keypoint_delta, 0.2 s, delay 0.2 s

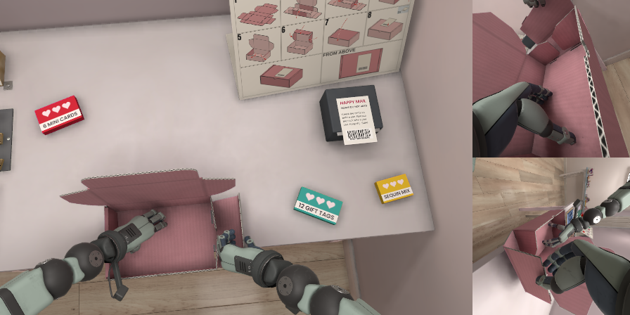R 9 867 57, -2 82 58, -99 5 -10, 17, tips 12 18 104, 17 48 104, 2 47 104, -10 47 102. L -194 972 76, 0 100 2, -73 2 -68, 79, tips 12 6 104, 18 -85 105, 3 -86 105, -11 -85 103. Base. Camera 1785, 1 97 26, 100 -1 0

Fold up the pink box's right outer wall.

R512468502523503502457499496t500487500i501520501m501521501r500521500 L497511498502499500496502493t501500500m500501501r500500500 B500500500
